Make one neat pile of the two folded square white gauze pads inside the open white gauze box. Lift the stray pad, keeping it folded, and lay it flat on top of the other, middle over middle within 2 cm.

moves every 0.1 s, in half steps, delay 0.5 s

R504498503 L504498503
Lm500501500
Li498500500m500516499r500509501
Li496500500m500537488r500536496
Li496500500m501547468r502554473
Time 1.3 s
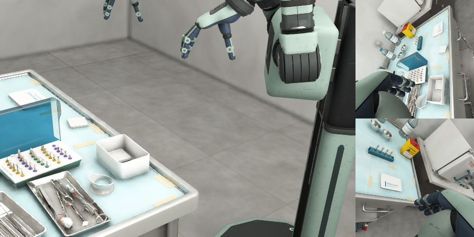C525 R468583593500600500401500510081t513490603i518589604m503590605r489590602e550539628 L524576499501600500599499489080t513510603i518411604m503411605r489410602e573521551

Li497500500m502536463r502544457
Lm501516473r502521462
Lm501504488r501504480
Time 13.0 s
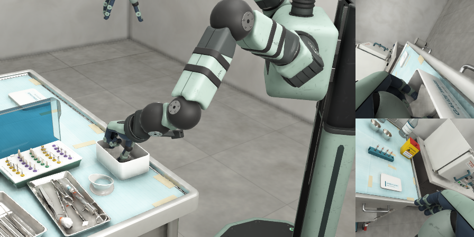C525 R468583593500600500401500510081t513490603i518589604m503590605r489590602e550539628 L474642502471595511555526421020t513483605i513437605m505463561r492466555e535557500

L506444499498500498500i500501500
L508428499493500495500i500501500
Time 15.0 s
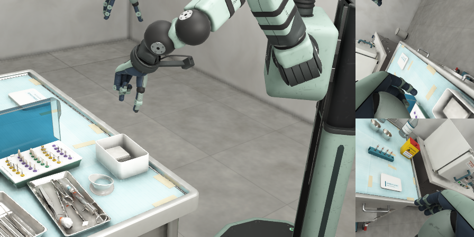C525 R468583593500600500401500510081t513490603i518589604m503590605r489590602e550539628 L481609503486598490557499418035t512494605i513428606m505463562r492466555e546534520

hold
hold
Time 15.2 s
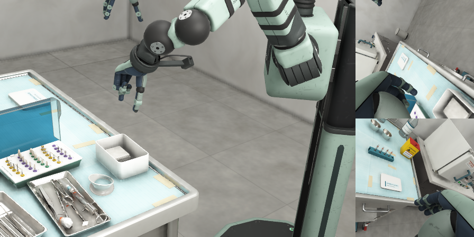C525 R468583593500600500401500510081t513490603i518589604m503590605r489590602e550539628 L481609503486598490557499418035t512494605i513428606m505463562r492466555e546534520

hold
hold
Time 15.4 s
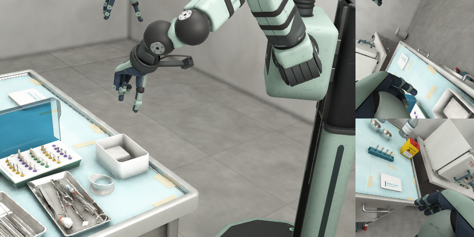C525 R468583593500600500401500510081t513490603i518589604m503590605r489590602e550539628 L481609503486598490557499418035t512494605i513428606m505463562r492466555e546534520

hold
hold
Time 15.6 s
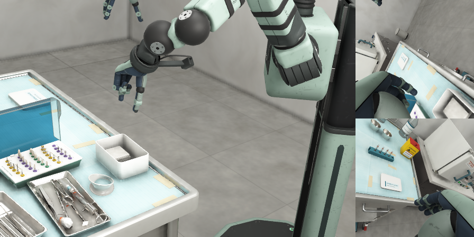C525 R468583593500600500401500510081t513490603i518589604m503590605r489590602e550539628 L481609503486598490557499418035t512494605i513428606m505463562r492466555e546534520

hold
hold
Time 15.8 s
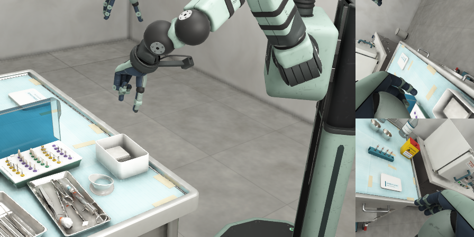C525 R468583593500600500401500510081t513490603i518589604m503590605r489590602e550539628 L481609503486598490557499418035t512494605i513428606m505463562r492466555e546534520

done
